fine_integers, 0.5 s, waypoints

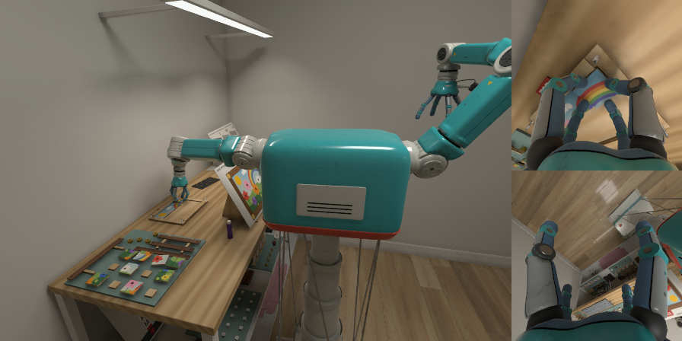R 279 -396 464, 0 0 -100, 0 100 0, 126, tips 0 -73 123, 72 0 123, 0 72 123, -72 0 123. L 317 748 29, -7 10 -99, 99 -9 -8, 37, tips 0 24 122, 27 0 123, 0 -26 122, -26 0 123. Base. Camera -854 39 654, 91 22 -35, 22 -97 -4
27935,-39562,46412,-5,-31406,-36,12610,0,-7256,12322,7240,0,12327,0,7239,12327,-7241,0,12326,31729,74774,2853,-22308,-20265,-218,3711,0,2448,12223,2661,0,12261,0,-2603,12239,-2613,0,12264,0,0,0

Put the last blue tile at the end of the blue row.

27945,-39565,46408,-5,-31406,-38,12610,0,-7253,12323,7235,0,12329,0,7235,12329,-7235,0,12329,31773,74965,2720,-22683,-20653,-1050,2221,0,2049,12087,1779,0,11954,0,-1723,11927,-1821,0,12016,13,0,-2
